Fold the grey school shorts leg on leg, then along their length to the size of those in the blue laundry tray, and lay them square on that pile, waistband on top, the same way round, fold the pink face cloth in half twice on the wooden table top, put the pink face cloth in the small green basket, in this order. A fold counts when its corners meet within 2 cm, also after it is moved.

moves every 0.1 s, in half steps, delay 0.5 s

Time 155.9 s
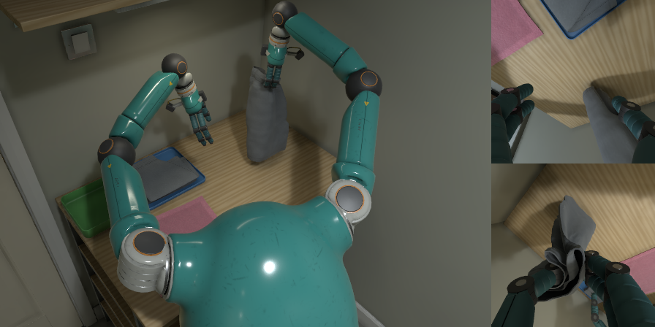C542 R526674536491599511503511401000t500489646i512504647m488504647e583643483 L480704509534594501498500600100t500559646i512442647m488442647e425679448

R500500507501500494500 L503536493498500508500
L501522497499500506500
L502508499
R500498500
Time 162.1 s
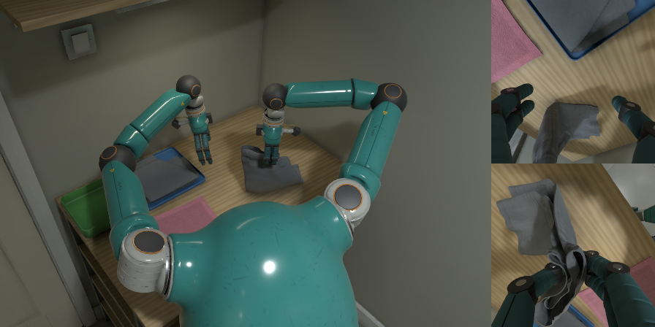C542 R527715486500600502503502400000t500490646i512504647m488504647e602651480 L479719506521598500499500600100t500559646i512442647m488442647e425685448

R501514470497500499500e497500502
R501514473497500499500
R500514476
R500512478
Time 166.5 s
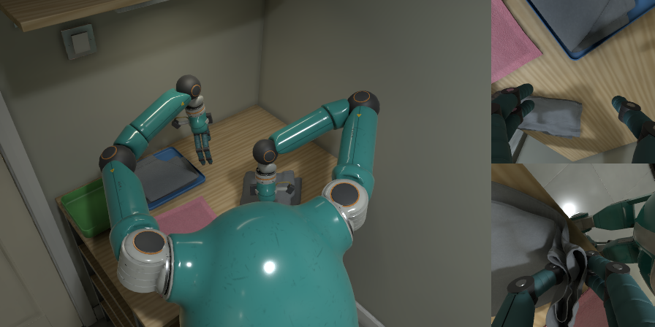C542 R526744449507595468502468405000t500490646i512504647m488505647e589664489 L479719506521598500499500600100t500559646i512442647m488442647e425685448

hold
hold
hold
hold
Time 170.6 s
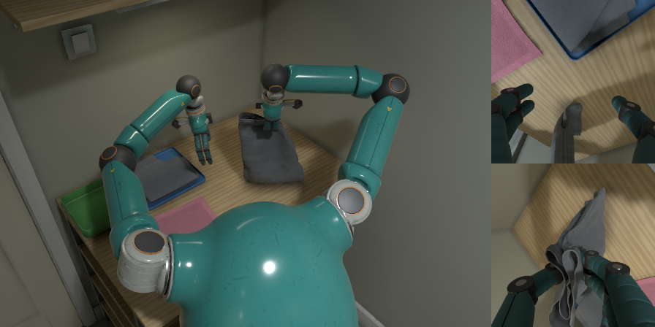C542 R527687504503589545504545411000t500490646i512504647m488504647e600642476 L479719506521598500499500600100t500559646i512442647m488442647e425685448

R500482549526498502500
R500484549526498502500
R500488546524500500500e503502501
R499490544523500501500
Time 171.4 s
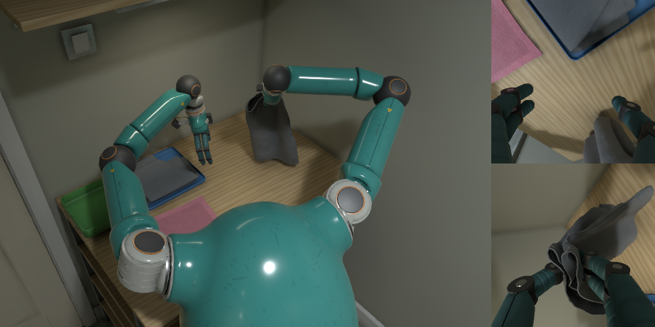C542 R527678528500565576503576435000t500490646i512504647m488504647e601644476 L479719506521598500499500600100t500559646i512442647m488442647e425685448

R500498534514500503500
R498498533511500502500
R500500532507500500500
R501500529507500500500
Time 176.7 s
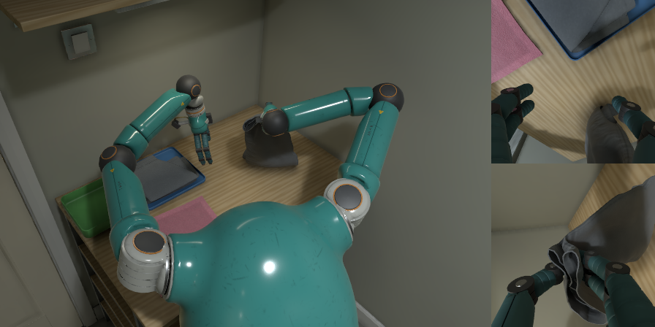C542 R527699522499555584503584445000t500490646i512504647m488504647e600651481 L479719506521598500499500600100t500559646i512442647m488442647e425685448

hold
hold
hold
hold
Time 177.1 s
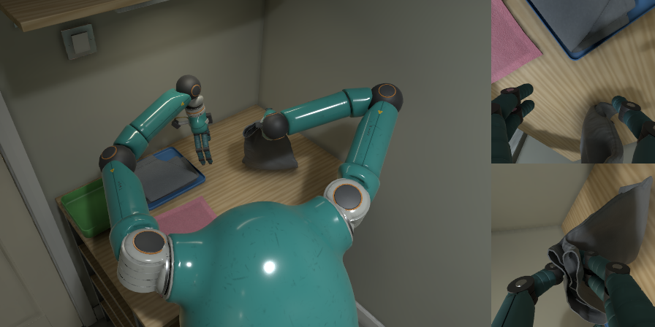C542 R527702519499558582503582442000t500490646i512504647m488504647e600652481 L479719506521598500499500600100t500559646i512442647m488442647e425685448

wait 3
R499492503496500501500
R501484504490500500500
R500478507487500499500e506482488
R501476509486500500500
R501474509481502501500
R500472510478500500500
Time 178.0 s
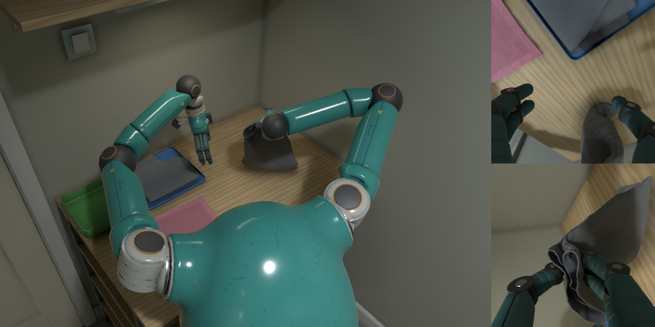C542 R527702519499559581503581441000t500490646i512504647m488504647e600652481 L479719506521598500499500600100t500559646i512442647m488442647e425685448

R499468513478500500500
R500468514477500499500
R500468514477500499500
R500468514476500500500
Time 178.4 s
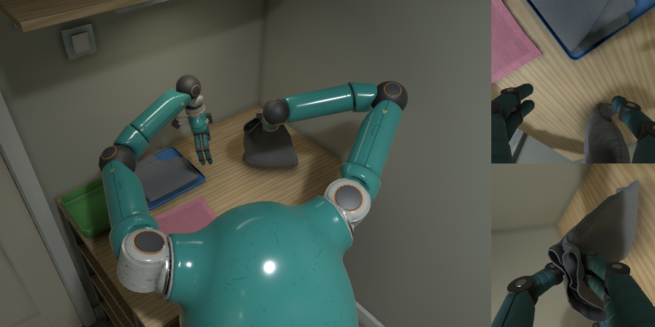C542 R527697521499568573502573432000t500490646i512504647m488504647e602648478 L479719506521598500499500600100t500559646i512442647m488442647e425685448

R500468514473500499500
R499468516473500499500
R499470516476500500500
R499472516476500500500
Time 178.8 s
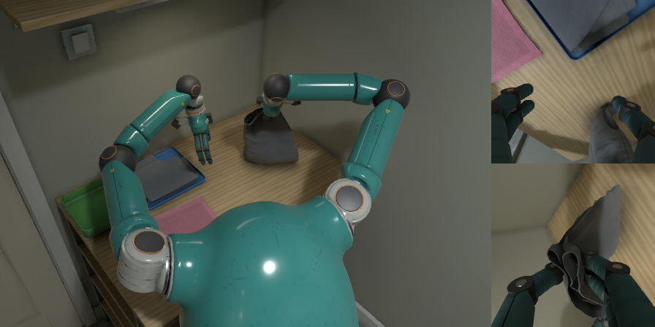C542 R527690523499580560503560420000t500490646i512504647m488504647e601646478 L479719506521598500499500600100t500559646i512442647m488442647e425685448

R501474516473502499500
R501476516474502498500
R499478516476500500500e466490507
R499480513477500502500
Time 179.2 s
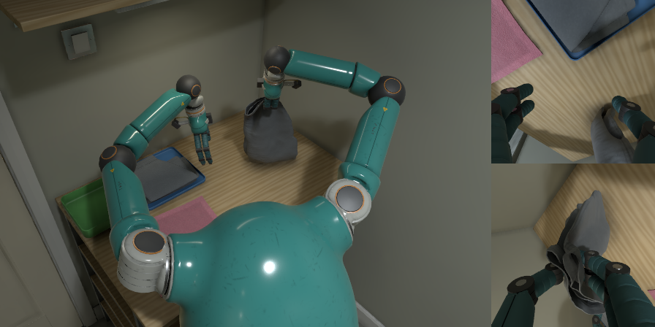C542 R527684526499590543503543410000t500490646i512504647m488504647e597645479 L479719506521598500499500600100t500559646i512442647m488442647e425685448

R500480514478500500500
R500484514480500499500
R499488513482500498500
R500488510484500499500
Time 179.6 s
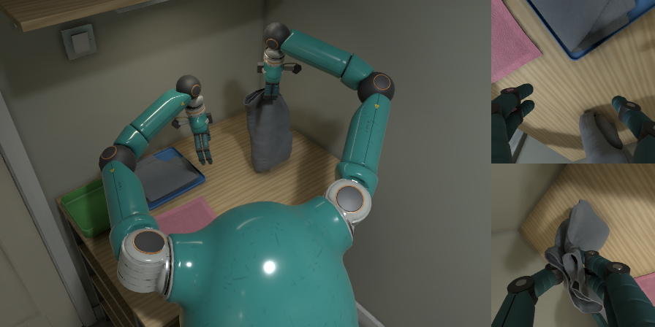C542 R527678529500597524503524403000t500490645i512504647m488505647e590643481 L479719506521598500499500600100t500559646i512442647m488442647e425685448

R501490509487500499500
R500492507490500500500
hold
hold
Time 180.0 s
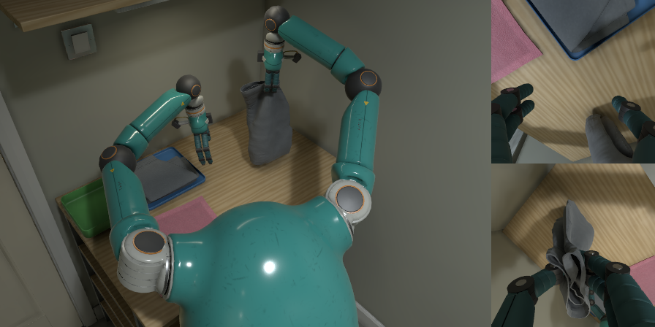C542 R527675532500600508503508400000t500490645i512504647m488505647e581643483 L479719506521598500499500600100t500559646i512442647m488442647e425685448

R500498500500500500500
hold
R500500500
hold
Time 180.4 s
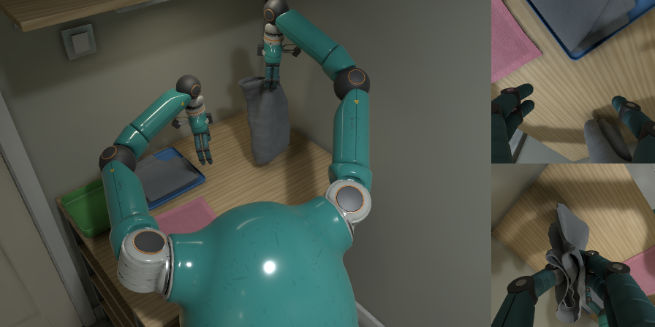C542 R526673533500600500503500400000t500490645i512504647m488505647e576643484 L479719506521598500499500600100t500559646i512442647m488442647e425685448

hold
hold
hold
hold
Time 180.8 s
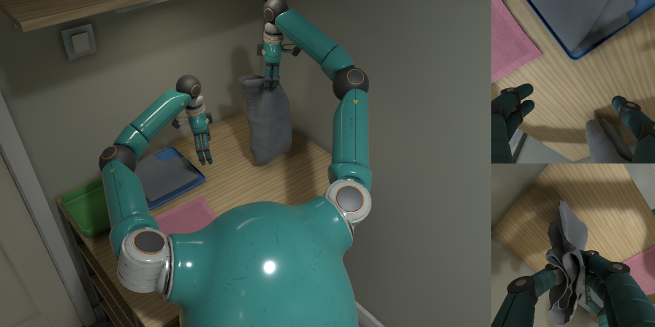C542 R526673533500600500503500400000t500490645i512504647m488505647e576643484 L479719506521598500499500600100t500559646i512442647m488442647e425685448

hold
hold
hold
hold
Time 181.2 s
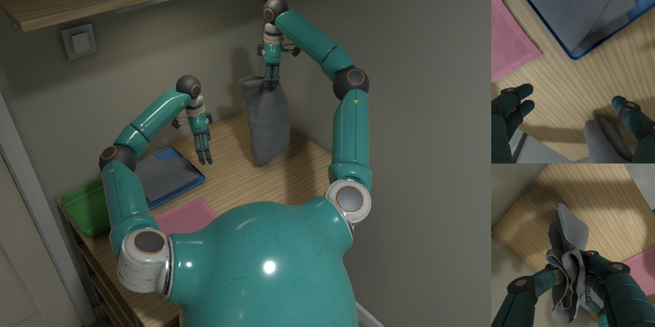C542 R527673533500600500503500400000t500490645i512504647m488505647e576643484 L479719506521598500499500600100t500559646i512442647m488442647e425685448

hold
hold
hold
hold
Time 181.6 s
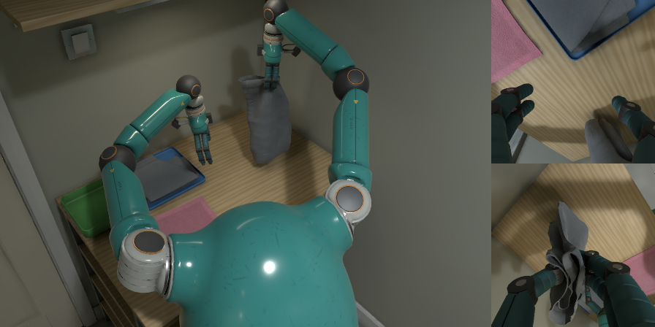C542 R527673533500600500503500400000t500490645i512504647m488505647e576643484 L479719506521598500499500600100t500559646i512442647m488442647e425685448

hold
hold
hold
hold
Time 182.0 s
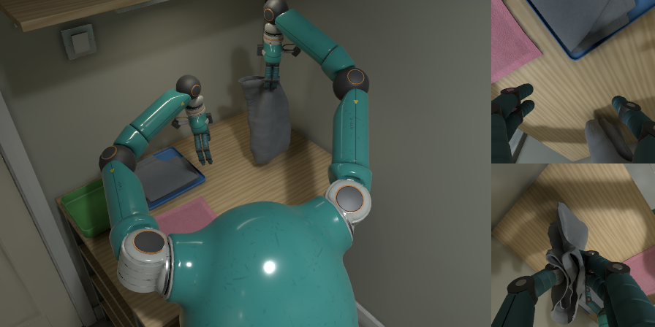C542 R527673533500600500503500400000t500490645i512504647m488505647e576643484 L479719506521598500499500600100t500559646i512442647m488442647e425685448

hold
hold
hold
hold
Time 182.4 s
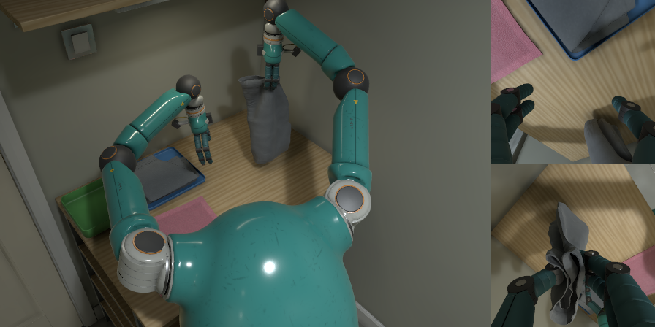C542 R527673533500600500503500400000t500490645i512504647m488505647e576643484 L479719506521598500499500600100t500559646i512442647m488442647e425685448

hold
hold
hold
hold
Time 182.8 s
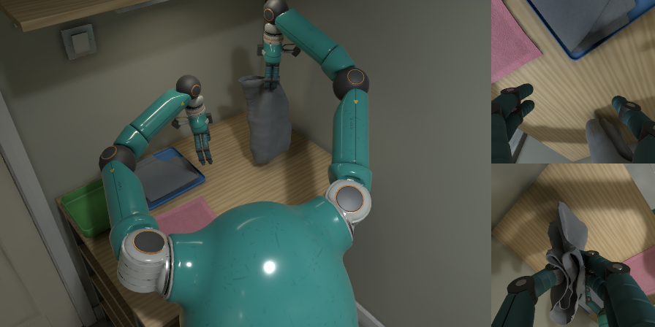C542 R527673533500600500503500400000t500490645i512504647m488505647e576643484 L479719506521598500499500600100t500559646i512442647m488442647e425685448

hold
hold
hold
hold
hold
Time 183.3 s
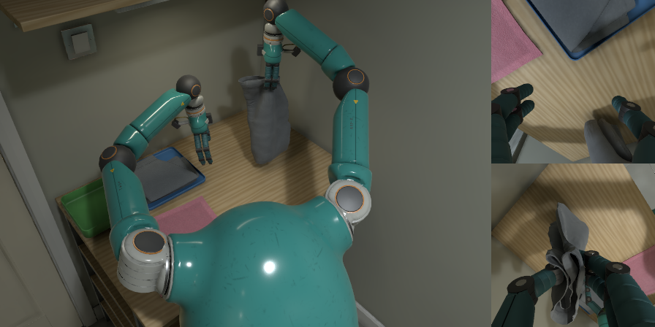C542 R527673533500600500503500400000t500490645i512504647m488505647e576643484 L479719506521598500499500600100t500559646i512442647m488442647e425685448

hold
hold
hold
hold
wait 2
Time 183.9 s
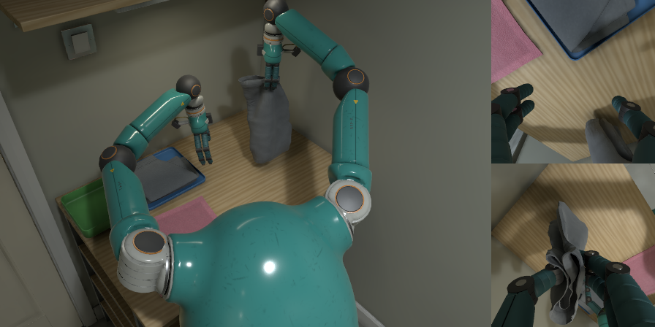C542 R527673533500600500503500400000t500490645i512504647m488505647e576643484 L479719506521598500499500600100t500559646i512442647m488442647e425685448

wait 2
R501506494
R502512489498502501500
R501516484
R502518482
R502520482
